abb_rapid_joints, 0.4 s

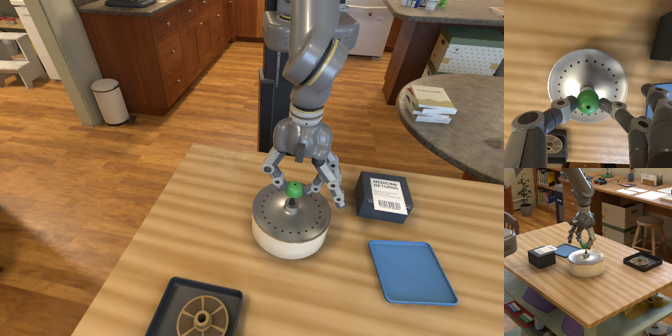R joints 15 44 8 101 -20 42 -87, 609 -83 156, -1 0 -100, 26 97 0, 32, tips 0 -28 175, 30 95 176, 0 27 178, -30 101 174. Torso joints 892. Base. Camera 1043 -203 594, -75 4 -66, 5 100 0
MoveAbsJ [14.6,44.0,7.7,100.8,-20.1,42.0,-87.4], vmax, fine, tool0;
g_MoveTo 32.0;
Set_thumb [0.0,-28.4,175.2];
Set_index [30.3,94.5,175.8];
Set_middle [0.0,26.8,177.6];
Set_ring [-30.3,100.9,173.6];
Set_torso [892.0];
Set_base [0.0,0.0,0.0];

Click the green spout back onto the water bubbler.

MoveAbsJ [14.3,45.2,7.5,100.0,-20.1,40.9,-86.8], vmax, fine, tool0;
g_MoveTo 17.0;
Set_thumb [0.0,-4.0,165.8];
Set_index [30.3,94.9,175.5];
Set_middle [0.0,-11.2,160.7];
Set_ring [-30.3,95.3,175.8];
Set_base [0.1,0.0,0.0];
